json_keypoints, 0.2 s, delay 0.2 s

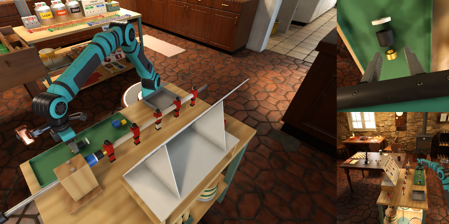R 911 -242 41, 0 0 -100, 70 72 0, 44. Base. Camera 1393 177 672, -75 -2 -66, -2 100 0
{"arm": {"points": [910.6, -242.4, 160.6, 888.3, -264.9, 40.5, 932.8, -219.4, 40.6]}, "base": [0.0, 0.0, 0.000]}

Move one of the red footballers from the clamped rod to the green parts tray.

{"arm": {"points": [870.7, -165.6, 218.8, 848.3, -188.2, 98.8, 892.9, -142.6, 98.8]}, "base": [0.0, -0.1, 0.000]}
